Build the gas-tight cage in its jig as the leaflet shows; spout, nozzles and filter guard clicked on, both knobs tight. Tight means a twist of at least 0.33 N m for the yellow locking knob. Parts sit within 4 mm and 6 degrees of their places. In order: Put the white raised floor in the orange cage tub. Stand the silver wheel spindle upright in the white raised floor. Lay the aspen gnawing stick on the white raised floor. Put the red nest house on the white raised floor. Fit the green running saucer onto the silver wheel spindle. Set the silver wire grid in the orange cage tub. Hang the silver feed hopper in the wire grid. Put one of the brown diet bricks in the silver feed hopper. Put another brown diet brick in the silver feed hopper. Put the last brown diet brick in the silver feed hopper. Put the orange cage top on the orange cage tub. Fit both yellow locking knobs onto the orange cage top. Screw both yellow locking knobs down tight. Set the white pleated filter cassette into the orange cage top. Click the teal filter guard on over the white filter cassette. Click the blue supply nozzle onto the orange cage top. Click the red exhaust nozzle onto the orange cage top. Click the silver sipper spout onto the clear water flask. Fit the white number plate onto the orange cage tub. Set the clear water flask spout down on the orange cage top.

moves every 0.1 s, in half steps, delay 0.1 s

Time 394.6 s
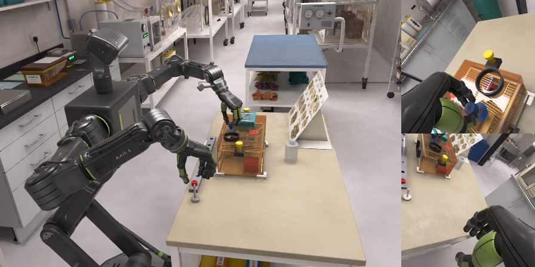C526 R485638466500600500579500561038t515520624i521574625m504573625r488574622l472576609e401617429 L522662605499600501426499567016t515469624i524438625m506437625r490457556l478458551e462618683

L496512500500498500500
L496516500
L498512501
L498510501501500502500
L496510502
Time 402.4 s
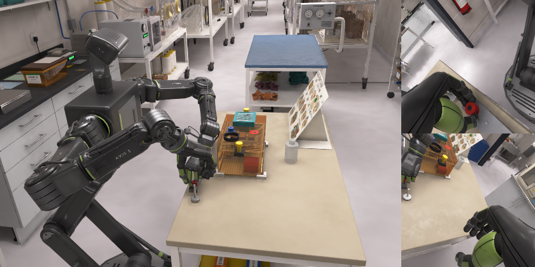C526 R485638466500600500579500561038t515520624i521574625m504573625r488574622l472576609e401617429 L481703558500600501557499582020t515471624i524437626m506436625r490460566l479461559e493636647

Lt503471488i497515494m499514493
Lt503474490i498513495m499512495r500500497
Li497515495m500513495r500500497l501499498
Ll501499498
Lt502477491i497514495m500512495r500500497l501499498
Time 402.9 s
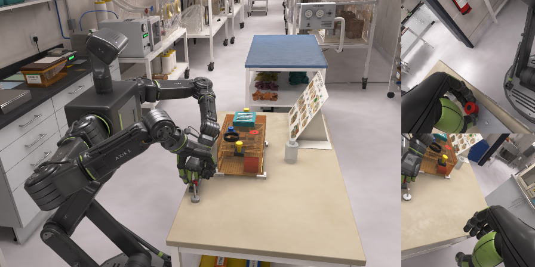C526 R485638466500600500579500561038t515520624i521574625m504573625r488574622l472576609e401617429 L481703558500600501557499582015t515469624i524439625m506438625r490460562l479460556e493636647

Lt502480493i498512496m500510496r500500497l500500498
Lt502483495i499510497m500509497l500500498
Lt501486496i499509497m500508497r500499497l500500498
Lt501488496i498508497m500507497l500499498
Lt501490497i498506498m499506498
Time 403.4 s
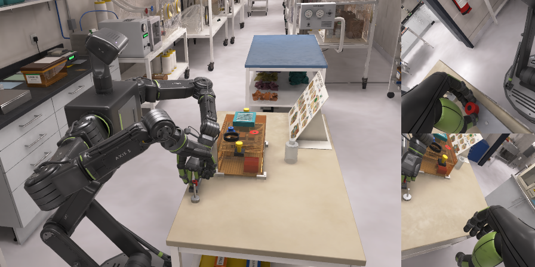C526 R485638466500600500579500561038t515520624i521574625m504573625r488574622l472576609e401617429 L481703558500600501557499582016t515470624i525439626m507438625r490460558l479459553e493636647

L499496503t501491498i499505499m499505499r500499499l500499499
L499484503t501487497i499506498m500506498e502488499
L499468503t502485495i499508497m500507497r499498499e503476501
L499446503t502486496
L502426504500498500500t501488496i498506498m500506497
